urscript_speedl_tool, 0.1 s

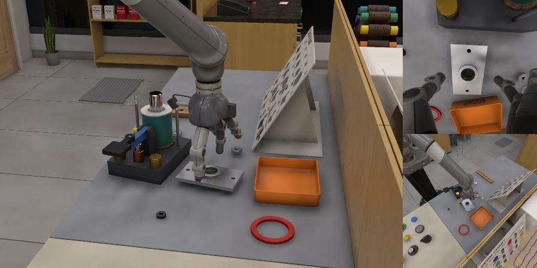R 13 561 1058, 1 100 2, 38 -2 92, 112, tips 0 -69 176, 30 124 157, 0 66 178, -30 125 157. Base. Camera 625, -1 42 91, 100 2 0

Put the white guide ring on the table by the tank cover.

speedl(in_tool([0.000, 0.000, 0.000, 0.00, 0.00, 0.00]), a=5)
rq_move(68)
set_thumb([0.000, 0.000, 0.000])
set_index([0.000, 0.000, 0.000])
set_middle([0.000, 0.000, 0.000])
set_ring([0.000, 0.000, 0.000])
set_base([0.000, 0.000, 0.00])
